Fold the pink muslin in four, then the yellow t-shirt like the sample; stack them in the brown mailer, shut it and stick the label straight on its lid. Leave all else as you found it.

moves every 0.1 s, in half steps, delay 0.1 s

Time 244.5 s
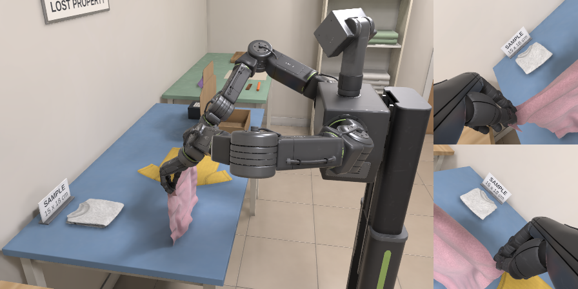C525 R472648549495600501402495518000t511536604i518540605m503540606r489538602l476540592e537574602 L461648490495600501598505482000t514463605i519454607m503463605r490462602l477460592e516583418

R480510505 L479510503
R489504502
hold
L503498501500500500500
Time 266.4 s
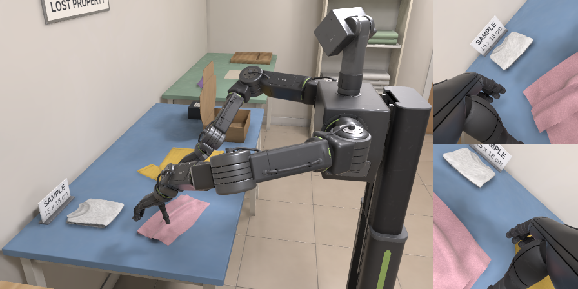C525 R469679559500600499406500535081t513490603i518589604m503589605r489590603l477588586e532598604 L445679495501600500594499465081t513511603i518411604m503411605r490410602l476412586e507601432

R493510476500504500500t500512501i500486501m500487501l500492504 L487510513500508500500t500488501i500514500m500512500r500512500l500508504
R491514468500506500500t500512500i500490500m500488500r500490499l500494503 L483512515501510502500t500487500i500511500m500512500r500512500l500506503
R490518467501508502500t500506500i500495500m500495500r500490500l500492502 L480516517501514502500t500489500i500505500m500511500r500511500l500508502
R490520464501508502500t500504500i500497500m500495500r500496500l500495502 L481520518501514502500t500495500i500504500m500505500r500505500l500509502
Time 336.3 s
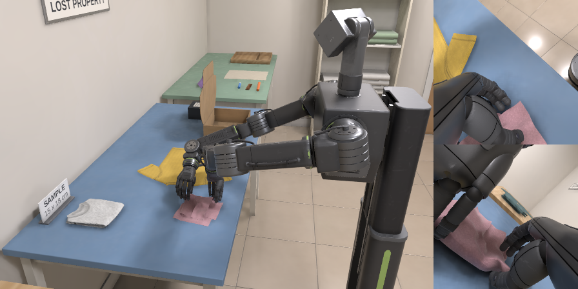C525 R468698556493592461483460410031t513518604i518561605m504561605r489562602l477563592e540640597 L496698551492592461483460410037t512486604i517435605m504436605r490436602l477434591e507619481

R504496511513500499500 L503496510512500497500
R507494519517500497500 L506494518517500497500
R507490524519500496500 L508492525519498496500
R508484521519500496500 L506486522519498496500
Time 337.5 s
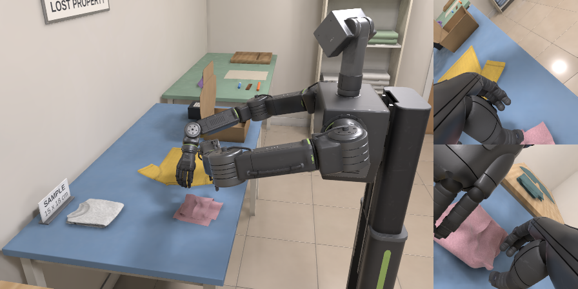C525 R469685561498599490482490402031t513518604i518561605m504561605r489562602l477563592e540626608 L497685556498599490482490402037t512486604i517436605m504436605r490436602l477434591e504619469

R499452470514500496500e478460490 L496454470514500496500
R498460473511500498500 L497462472512500497500
R498468478508500498500 L498470478509500499500
R500480484 L499480487
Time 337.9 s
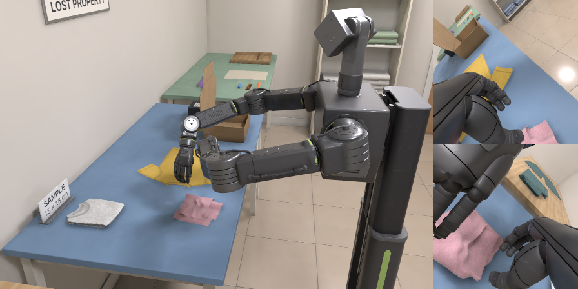C525 R468678557499600498482498402031t513518604i518561605m504561605r489562602l477563592e538620608 L496678552500600498482498402037t512486604i517436605m504436605r490436602l477434591e503616460

L500490493502500499500
hold
hold
R502498499
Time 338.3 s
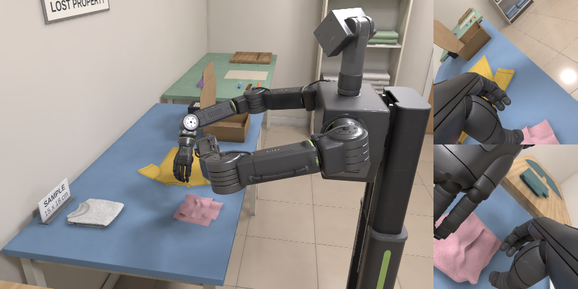C525 R468676556500600499482499402031t513518604i518561605m504561605r489562602l477563592e537618607 L496676550500600500482500402037t512486604i517436605m504436605r490436602l477434591e503616457

Rt500501500i500498500m500498500r500498500l500498500 Ll500501500
R504498502501502502500t500503500m500499500r500497500l500497500 L501498495500498500500t500499500i500501500m500501500
R507496503501508502500t501512498i500494499m500497499 L500498488500494500500
R510496508502514499500t500501500i500499500m500499500 L499496482500488500500
R512496509502518499500t500508498i500495499m500496499 L500496477500484500500
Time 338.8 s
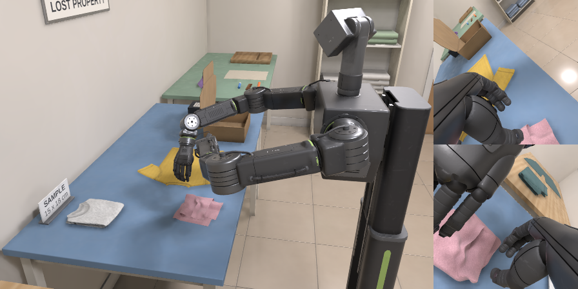C525 R468676556499600500479500402021t513524604i518557605m504559605r489559602l477560592e537618608 L496676549500600500484500401036t512485604i517436605m504437605r490436602l477435591e503616456

R514496512500522500500t499496501i500501500m500499500 L499496470500478500500
R517496513500526500500 L498496466500476500500
R519496517500532500500i500502501m500501501 L498496462501472502500
R520496518500534500500 L498496462501470502500
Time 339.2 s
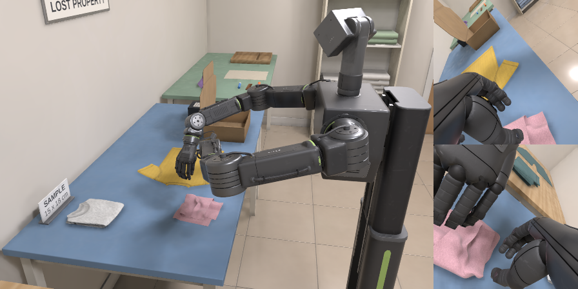C525 R470675559500600500465500406023t512522604i518557605m504558605r489559602l477560592e541617612 L495676545500600500498500400036t512485604i517436605m504437605r490436602l477435591e503614451

R523496519500536500500e527478533 L499496459500468500500
R523496519500538500500e527478530 L499496459500466500500e505492462
R522496517500538500500e525480527 L499496459500466500500e506494464
R521496516500538500500e523482523 L500498461500466500500
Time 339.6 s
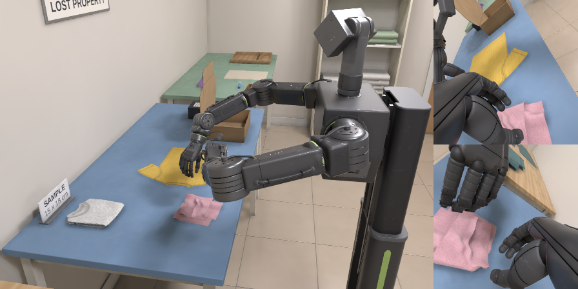C525 R474675562500600501445500417024t512521604i518558606m504558605r489559602l477560592e546613619 L494675537500600500518500402036t512485604i517436605m504437605r490436602l477435591e504613443

R521498516500538500500 L499498463500466500500
R523498515500538500500 L500498465500466500500
R522498513500538500500 L501498467500466500500
R521500511499538498500 L502500468500466500500
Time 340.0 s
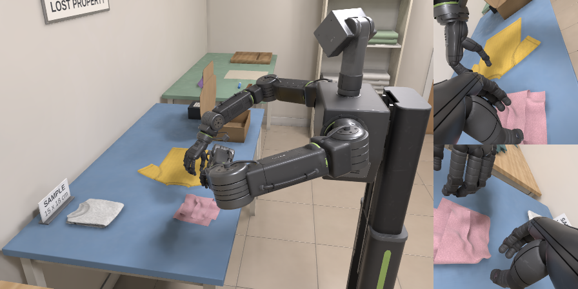C525 R477675565500600501427500432024t512521604i518558606m504558605r489559602l477560592e551610623 L494675531500600500538500407036t512485604i517436605m504437605r490436602l477435591e506613437

R520500509499538498500 L502500471500466500500
R521500508500540500500 L503502473500464500500
R521502508500540500500 L503502473500462500500
R521502508500538500500 L505504474500462500500
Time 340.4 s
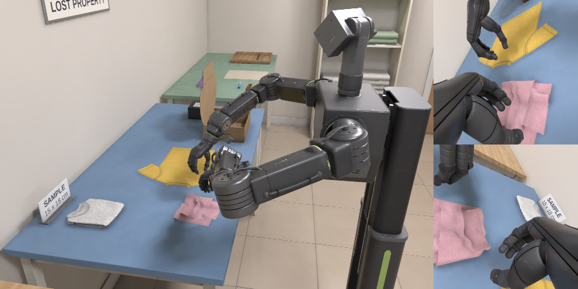C525 R481675567500600500413500451024t512521604i518558606m504558605r489559602l477560592e554610626 L494675526500600500557500418036t512485604i517436605m504437605r490436602l477435591e508616433

R521504508500538500500 L504504475500464500500
R520506507500538500500 L504506475500464500500
R520508507502538499500e505510501 L505508476500464500500e504514500
R520508507500538500500e502510499 L506510478498462501500e502514503
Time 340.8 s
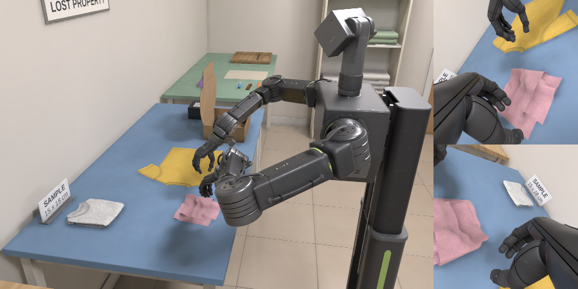C525 R484676569500600500404500473024t512521604i518558606m504558605r489559602l477560592e557612627 L494676522500600500574500433036t512485604i517436605m504437605r490436602l477435591e510620431

R520510507500538500500e501512497 L506512478498462501500e502516503
R519512505500540500500e500516496 L508512479500462500500e502518508
R521512504501538502500e496518493 L508514479500464500500e500510512
R520514502501538502500 L508514482500464500500e494498513
